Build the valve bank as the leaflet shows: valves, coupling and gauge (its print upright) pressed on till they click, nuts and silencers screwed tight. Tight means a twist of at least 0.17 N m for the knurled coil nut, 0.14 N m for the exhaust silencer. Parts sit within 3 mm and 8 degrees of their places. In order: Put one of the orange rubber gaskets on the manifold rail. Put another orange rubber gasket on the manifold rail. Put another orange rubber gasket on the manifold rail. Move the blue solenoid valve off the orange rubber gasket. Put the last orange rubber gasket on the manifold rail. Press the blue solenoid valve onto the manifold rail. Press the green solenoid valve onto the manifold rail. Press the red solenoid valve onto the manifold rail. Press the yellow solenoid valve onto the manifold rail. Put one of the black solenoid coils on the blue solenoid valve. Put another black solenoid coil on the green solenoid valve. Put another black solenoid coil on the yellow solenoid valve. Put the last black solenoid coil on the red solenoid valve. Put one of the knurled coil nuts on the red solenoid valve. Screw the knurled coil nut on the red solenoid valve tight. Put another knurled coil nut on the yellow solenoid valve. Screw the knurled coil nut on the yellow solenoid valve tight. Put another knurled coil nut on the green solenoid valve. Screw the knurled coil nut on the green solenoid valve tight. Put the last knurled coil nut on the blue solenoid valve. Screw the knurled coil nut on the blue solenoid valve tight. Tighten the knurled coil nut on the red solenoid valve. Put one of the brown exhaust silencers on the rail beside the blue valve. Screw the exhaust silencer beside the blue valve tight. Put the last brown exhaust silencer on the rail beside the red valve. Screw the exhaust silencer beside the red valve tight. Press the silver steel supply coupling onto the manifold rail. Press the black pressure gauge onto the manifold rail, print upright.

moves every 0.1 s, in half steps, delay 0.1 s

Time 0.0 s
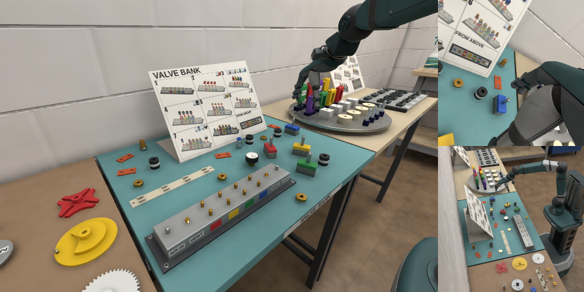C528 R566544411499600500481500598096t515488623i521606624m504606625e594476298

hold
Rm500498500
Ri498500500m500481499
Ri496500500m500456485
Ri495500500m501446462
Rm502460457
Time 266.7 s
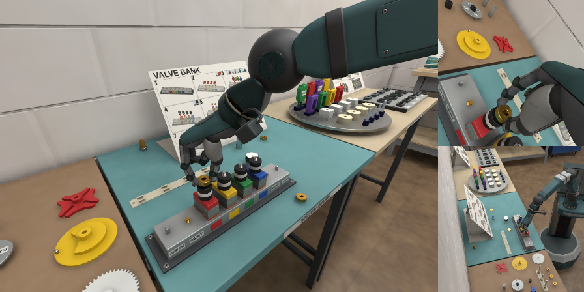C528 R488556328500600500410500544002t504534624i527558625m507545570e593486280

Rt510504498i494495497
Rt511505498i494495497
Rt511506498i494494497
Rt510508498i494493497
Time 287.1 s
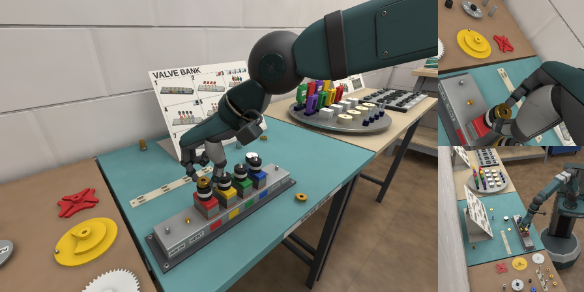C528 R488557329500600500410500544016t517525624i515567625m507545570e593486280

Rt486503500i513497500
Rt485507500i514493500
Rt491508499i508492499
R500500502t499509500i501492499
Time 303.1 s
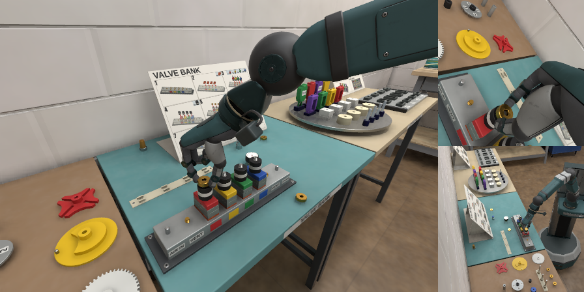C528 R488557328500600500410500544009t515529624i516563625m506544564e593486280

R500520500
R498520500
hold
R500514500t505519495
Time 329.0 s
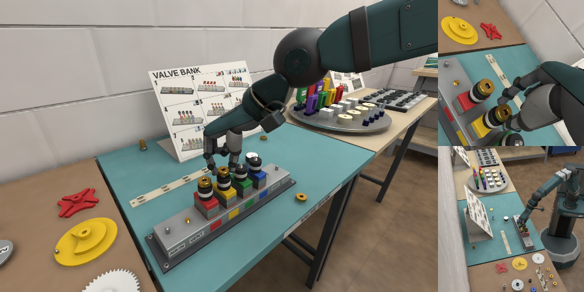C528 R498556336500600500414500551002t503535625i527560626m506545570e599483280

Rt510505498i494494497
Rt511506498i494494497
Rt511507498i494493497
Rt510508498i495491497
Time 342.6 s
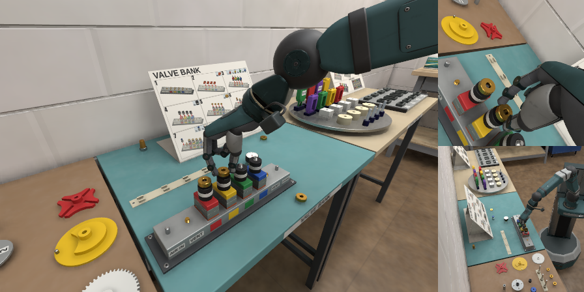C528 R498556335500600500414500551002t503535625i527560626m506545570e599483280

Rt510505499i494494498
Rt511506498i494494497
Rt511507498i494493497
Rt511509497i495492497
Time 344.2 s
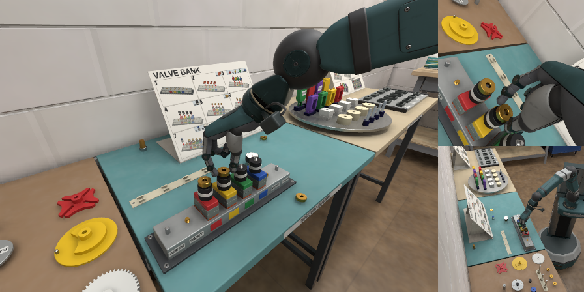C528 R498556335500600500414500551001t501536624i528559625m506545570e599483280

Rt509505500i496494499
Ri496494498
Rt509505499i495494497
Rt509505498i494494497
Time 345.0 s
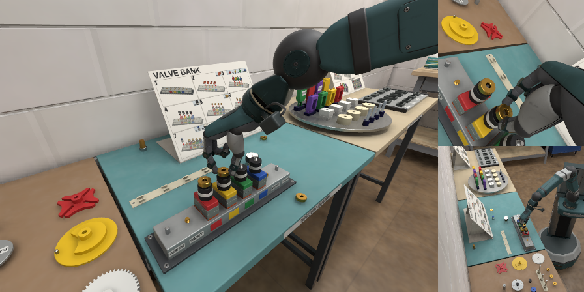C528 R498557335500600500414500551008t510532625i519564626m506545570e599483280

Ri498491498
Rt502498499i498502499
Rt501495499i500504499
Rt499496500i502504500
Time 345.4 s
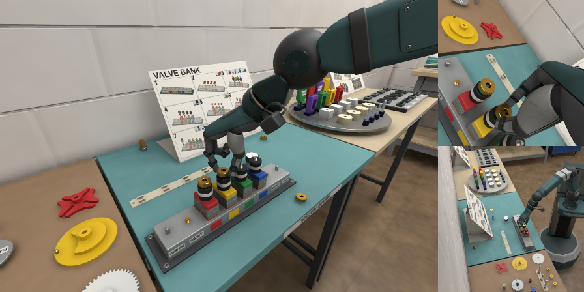C528 R498557335500600500414500551011t514530625i515566625m506545570e599483280

Rt494498500i507502500
Rt488502500i511498500
Rt486506500i512494500
Rt491508500i508493500
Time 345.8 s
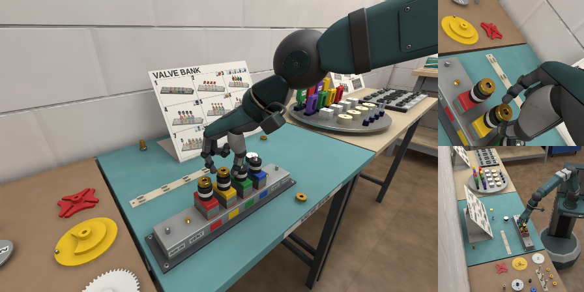C528 R498556335500600500414500551012t503529625i527566625m506545570e599483280

Rt499509500i502492500
Rt505510499i496491498
Rt508510499i495490498
Rt508505499i496493498
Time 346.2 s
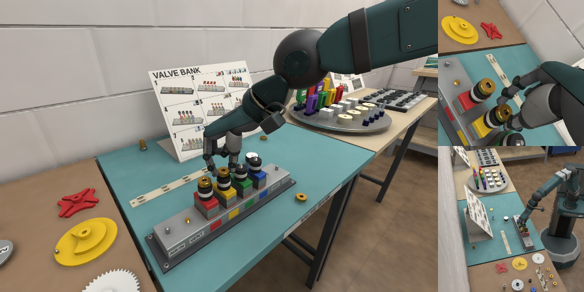C528 R498557335500600500414500551000t502537625i528559625m506545570e599483280

Ri496494498
Rt508504499i495494497
Rt509505499i495494497
Rt510505499i494494498
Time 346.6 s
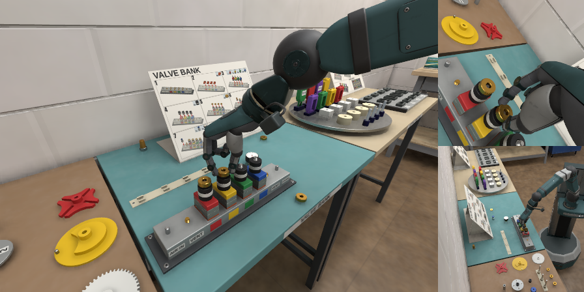C528 R498557335500600500414500551003t504534625i525561626m506545570e599483280

Rt510506498i494494497
Rt511507498i495493498
Ri496492497
Rt508509498
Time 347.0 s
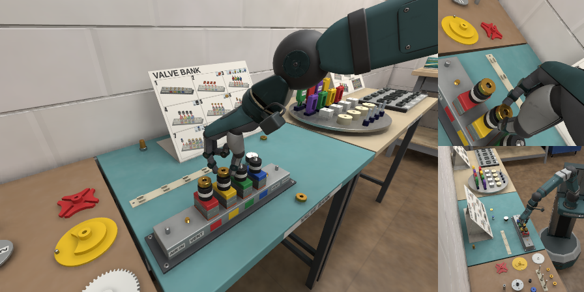C528 R498557335500600500414500551008t512531625i518564626m506545570e599483280

Rt503499500i497501500
Rt502496500i498504500
Ri500504500
Rt496498499i504502499
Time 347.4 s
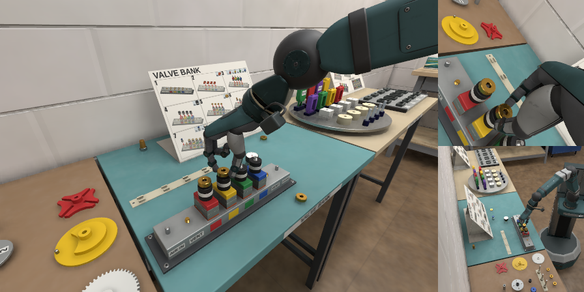C528 R498556335500600500414500551013t514528625i515567626m506545570e599483280

Rt490501500i509499500
Rt487505500i513495500
Rt488507500i511494500
Rt495508499i505493499
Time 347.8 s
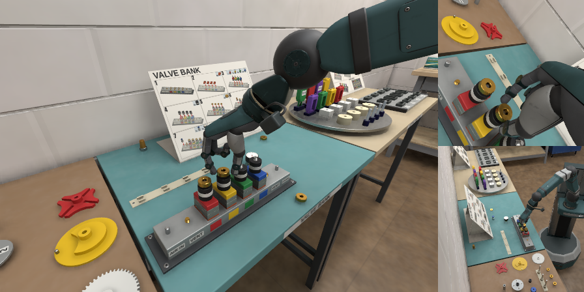C528 R498556335500600500414500551009t501531625i529564626m506545570e599483280

Rt503509499i498492499
Rt508510499i495490498
Rt509506500
Ri496494498
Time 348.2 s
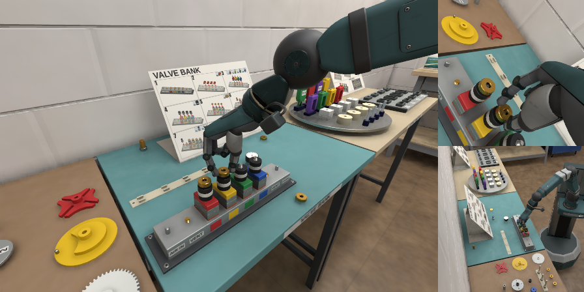C528 R498556335500600500414500551000t502537625i528559625m506545570e599483280

Rt508505500i495494498
Rt509505499i495494498
Rt510505498i494494497
Rt511506498i494494497
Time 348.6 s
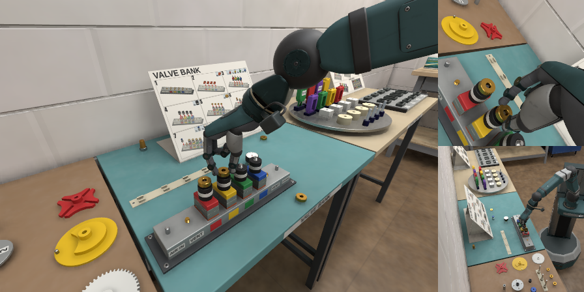C528 R498556335500600500414500551004t505534625i524561626m506545570e599483280

Rt511507498i494493497
Rt510508498i495492498
Rt509509498
Rt505500500i497500500
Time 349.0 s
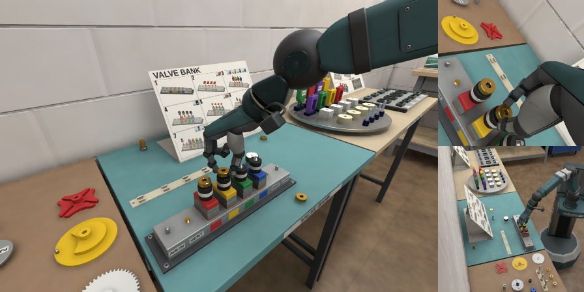C528 R498556335500600500414500551009t512531625i516565626m506545570e599483280

Rt503498499i499502499
Rt502496499i500504499
Rt499497499i502503499
R500500500t492499500i507500500
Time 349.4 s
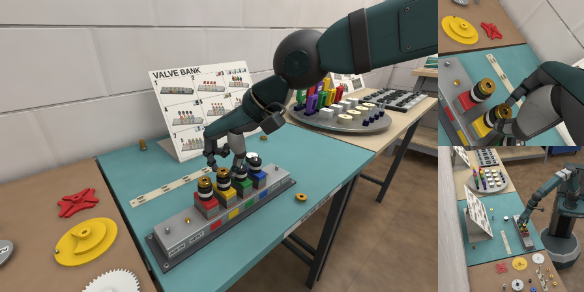C528 R498557335500600500414500551015t515527624i516568625m506545570e599483280

Rt487503500i512496500
Rt486507500i512493500
Rt492508500i507493500
Rt500509500i500493499
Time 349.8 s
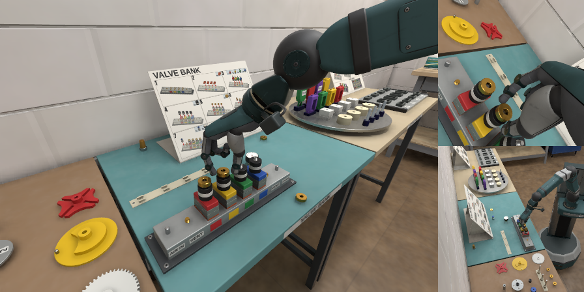C528 R498557335500600500414500551007t499532625i530562625m506545570e599483280

Rt507510499i496491498
Rt508510499i495490498
Rt509506500i496493499
Rt508505500i495493498
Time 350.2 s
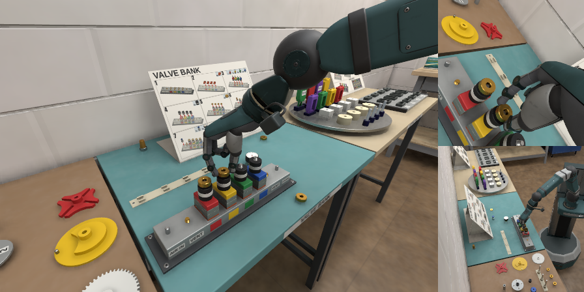C528 R498557335500600500414500551001t502536625i528559626m506545570e599483280

Rt509505499i495494497
Rt510505498i495494497
Rt511506498i495494497
Rt511507498i494493497
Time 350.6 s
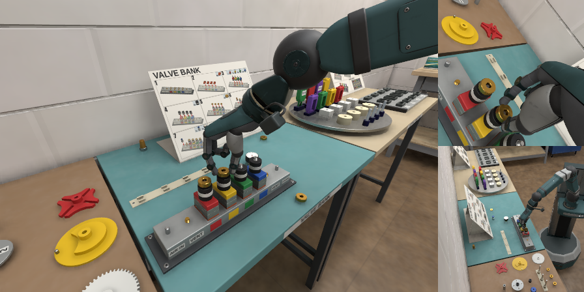C528 R498557335500600500414500551005t505533625i524562626m506545570e599483280

Rt510508498i494492497
R502500500t509509498
Rt508509498i498490498
Rt503498500i498500500
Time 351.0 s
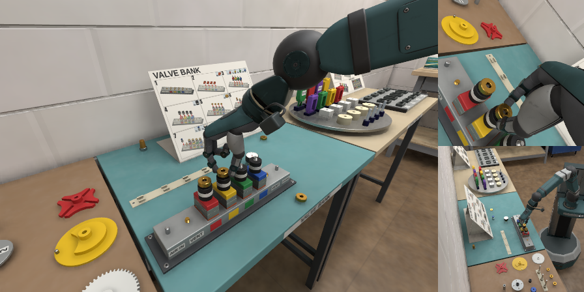C528 R498557335500600500414500551009t513531625i517565626m506545570e599483280

Rt502495500i499503500
Rt499496499i500503499
Rt495498499i505501499
Rt489502500i510498500
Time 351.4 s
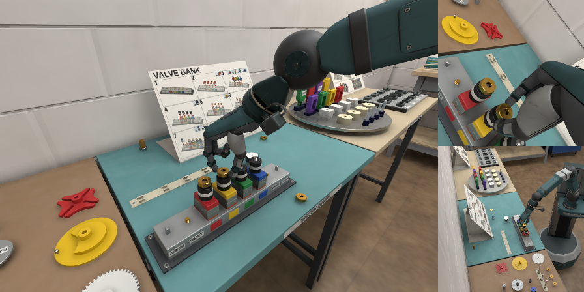C528 R498557335500600500414500551014t513527625i517568625m506545570e599483280

Rt486505500i513495500
Rt490507500i510493500
Rt497508500i504493500
Rt504510500i497491499
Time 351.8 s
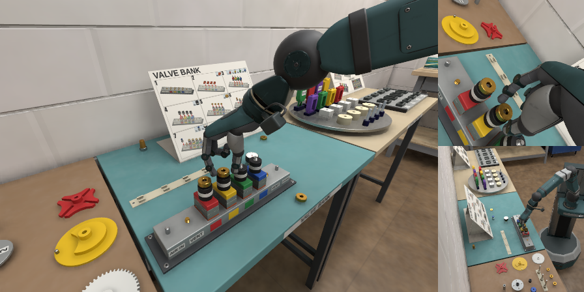C528 R498557335500600500414500551005t500533625i530561626m506545570e599483280

Rt507510499i494490498
R500500502t508506500i495493498
Ri496494498
Rt509505499i496494497
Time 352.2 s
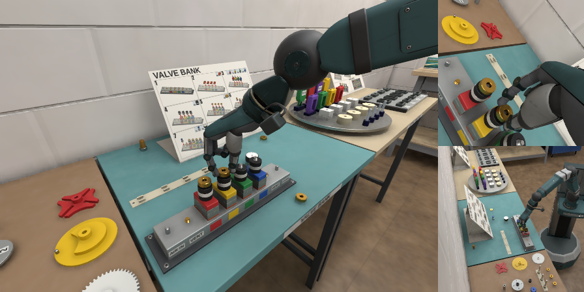C528 R498557336500600500414500551002t503535625i527559626m506545570e599483280

Rt509506498i495495497
Rt510506498i495494497
Rt510507498i495494498
R500500498t510508498i495493498
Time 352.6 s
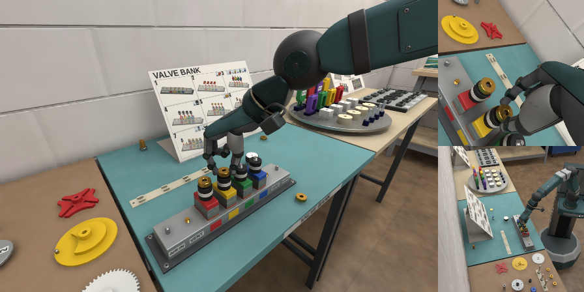C528 R498557336500600500414500551007t508532625i522562626m506545570e599483280

Rt509509497i495492497
Rt508509497
Rt503499500i497500500
Rt502496500i499503500
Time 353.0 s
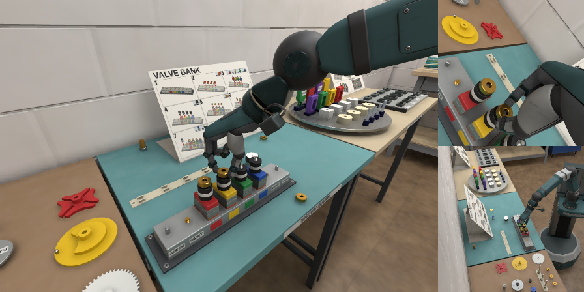C528 R498557335500600500414500551009t514530625i516564626m506545570e599483280

Rt501496500i500504500
Rt497497500i503503500
Rt491500500i508500500
Rt487504500i512496500
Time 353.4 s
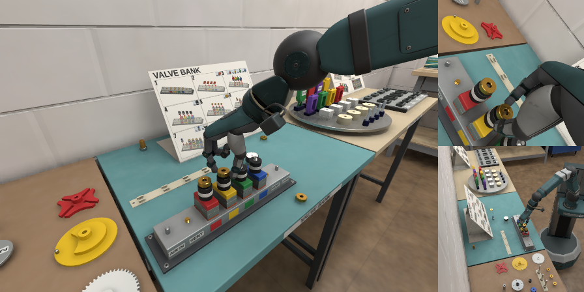C528 R498557335500600500414500551015t513527625i518568626m506545570e599483280

Rt488507500i512493500
Rt493508499i506493499
Rt501509499i499492498
Rt507510499i495491498
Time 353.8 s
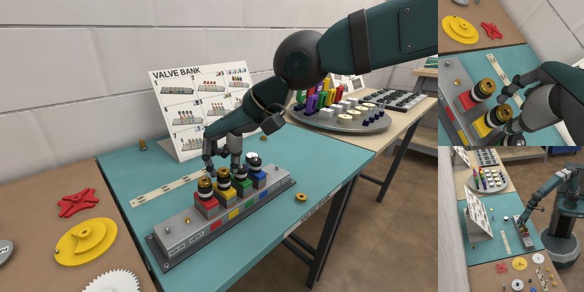C528 R498557335500600500414500551002t500535625i529559625m506545570e599483280

Rt508509499i495491498
Rt508505500i496494499
Rt508504500i496494498
Rt509504499i495495497
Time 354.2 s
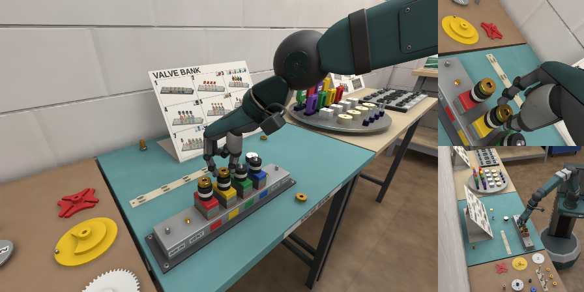C528 R498557335500600500414500551001t503536625i527559626m506545570e599483280

Rt510505498i495495497
Rt510506498i494494497
Rt510507498i494493498
Rt510508498i495493498
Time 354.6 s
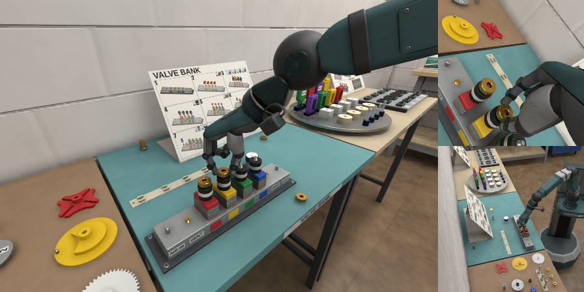C528 R498557335500600500414500551007t508532625i520563626m506545570e599483280

Rt509509498i496492498
Rt508509497
Rt503498500i498502500
Rt501495500i499504500
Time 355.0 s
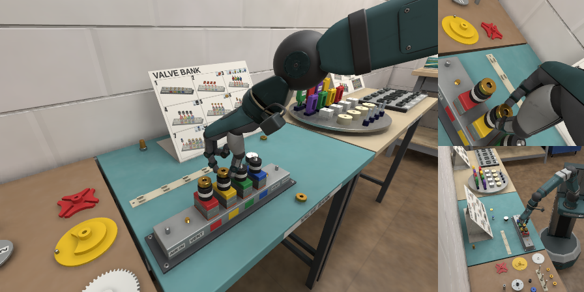C528 R498557335500600500414500551010t515530625i515565626m506545570e599483280

Rt499496500i502504500
Rt494498500i507501500
Rt488503500i511497500
Rt486507500i512494500
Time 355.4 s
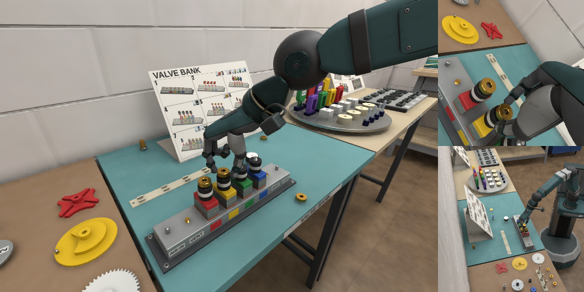C528 R498557335500600500414500551014t508527625i522567626m506545570e599483280

Rt490508499i508493499
Rt498508499i502493499
Rt506509499i497491498
Rt509510499i495490498
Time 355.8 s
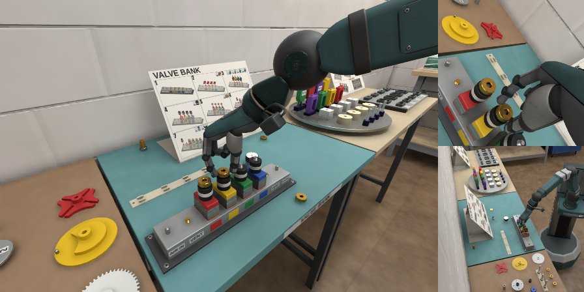C528 R498557335500600500414500551001t501536625i529559625m506545570e599483280

Rt508506500i495493498
Rt508505500
Rt508505499i495494497
Rt510505499i495494498
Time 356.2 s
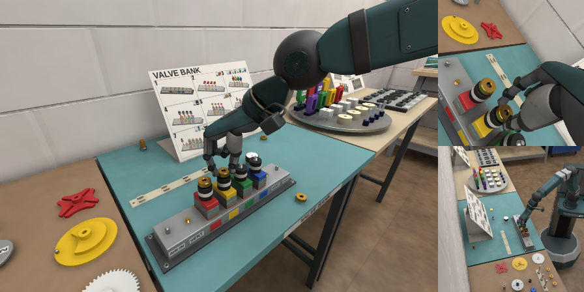C528 R498557335500600500414500551002t503535625i526560626m506545570e599483280

Rt511506498i495494497
Rt511506498i494494497
Rt511507498i494493497
Rt510509498
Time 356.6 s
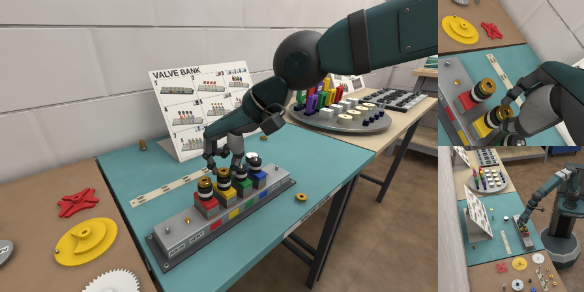C528 R498557335500600500414500551009t509531625i519564626m506545570e599483280

Rt509510498i498491498
Rt504500500i498500500
Rt502496500i499503500
Ri500503499
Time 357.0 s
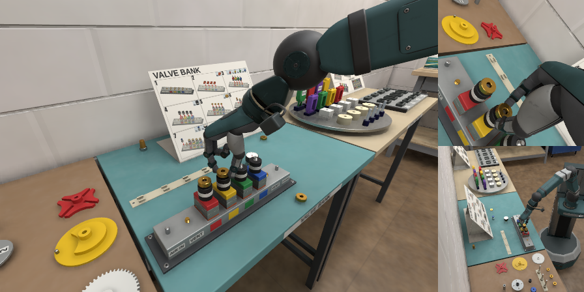C528 R498557335500600500414500551011t514530625i515566626m506545570e599483280

Rt497497499i504502499
Rt490501500i509499500
Rt486505499i512495500
Rt488507500i511493500
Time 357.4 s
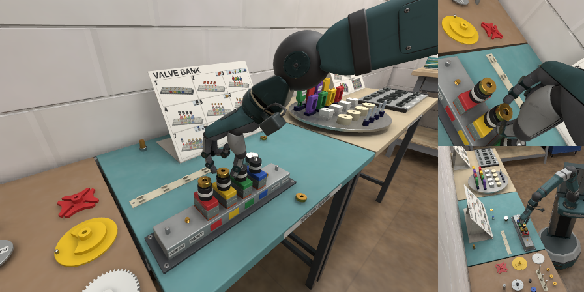C528 R498557335500600500414500551014t508527625i522568625m506545570e599483280

Rt495508500i505493500
Rt503509500i499492499
Rt508511499i495490498
Rt509507499i495492498
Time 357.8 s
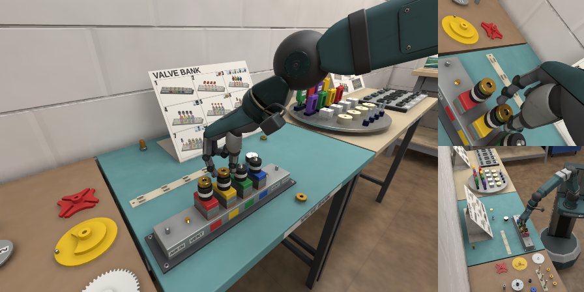C528 R498557335500600500414500551001t501536625i529559625m506545570e599483280

Ri495493498
Rt509505500i495494498
Rt509506499i495494497
Rt510506498i495494497
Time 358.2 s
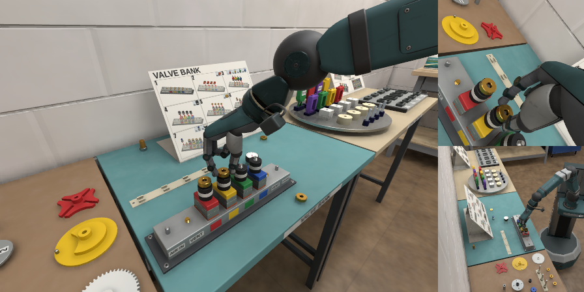C528 R498557335500600500414500551004t504534625i525561626m506545570e599483280

Rt510506498i494493497
Rt510507497i494492497
Rt509508497i495492497
Rt508509497i497491497
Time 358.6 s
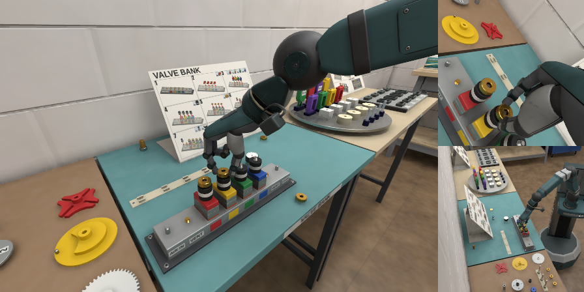C528 R498557335500600500414500551008t512531625i518564626m506545570e599483280

Rt503500500i497500500
Rt501497500i498502500
Rt500495500i499504500
Rt498497500i502503500
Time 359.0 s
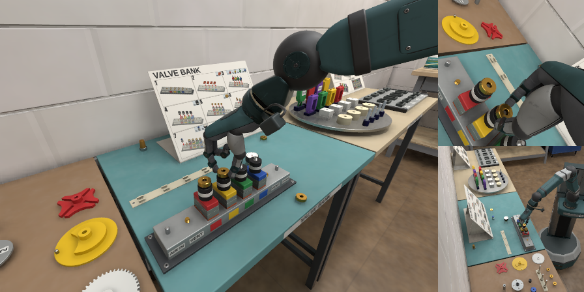C528 R498557335500600500414500551012t514529625i515566626m506545570e599483280

Rt493499500i508501500
Rt488504500i512497500
Rt487507500i513493500
Rt492508500i507493500
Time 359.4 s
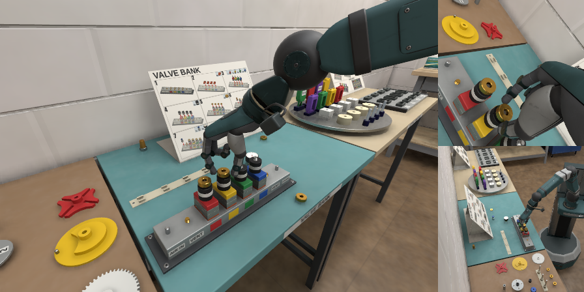C528 R498557335500600500414500551012t505528625i525566626m506545570e599483280

Rt500509500i501492499
Rt506510499i495491498
Rt508510499i495490498
Rt508505499i496494498
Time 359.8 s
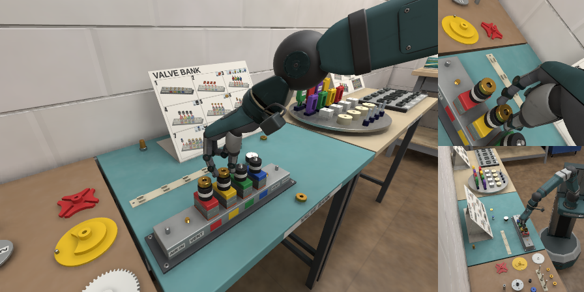C528 R498557335500600500414500551000t502537625i528559626m506545570e599483280

Ri496494498
Rt509504499i495495497
Rt509505499i494495498
Rt510505498i494494497
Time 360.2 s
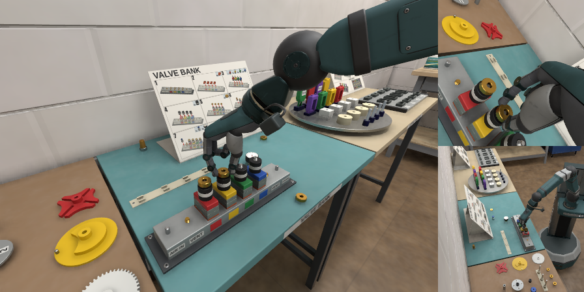C528 R498557335500600500414500551004t505534625i524561626m506545570e599483280

Rt510506498i494493497
Rt510508497i495493497
Rt509509498i496492498
hold
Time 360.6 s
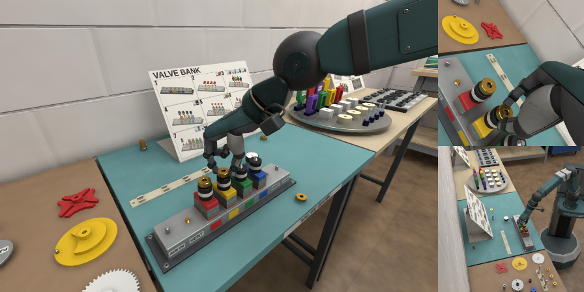C528 R498557335500600500414500551009t512531625i516564626m506545570e599483280

Rt503498500i499501500
Rt501496500i500504500
Rt500496499
Rt495498500i505502500
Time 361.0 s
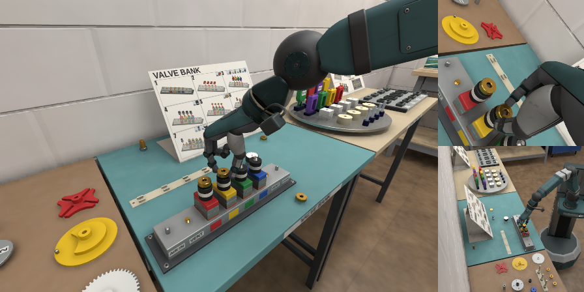C528 R498557335500600500414500551014t515528625i516567626m506545570e599483280

Rt489501500i510498500
Rt486505500i513495500
Rt490508500i510493500
Rt497508500i504493499
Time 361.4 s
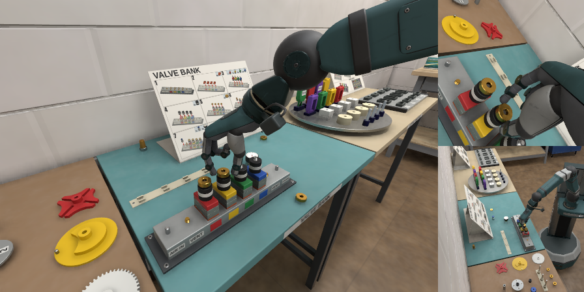C528 R498557335500600500414500551009t501531625i529563626m506545570e599483280

Rt504510499i497491498
Rt507510499i494490498
Rt508506499i495493498
Ri496494498
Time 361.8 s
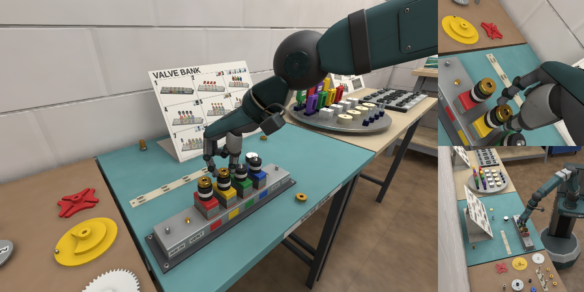C528 R498557335500600500414500551000t502537625i527559626m506545570e599483280

Rt508505499i496494497
Rt509505499i495495497
Rt510505499i494494498
R500500502t511506498i494494497
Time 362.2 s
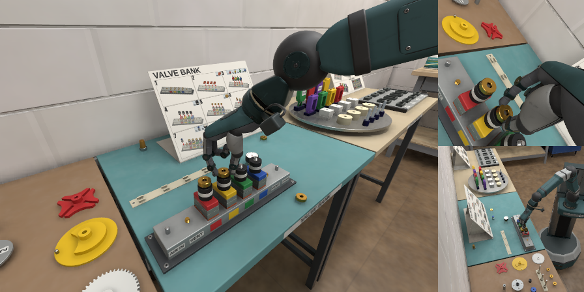C528 R498557335500600500414500551004t504534625i524561625m506545570e599483280

Rt511507498i495493498
Rt510509497i496492497
Ri497492498
Rt504500500i497501500
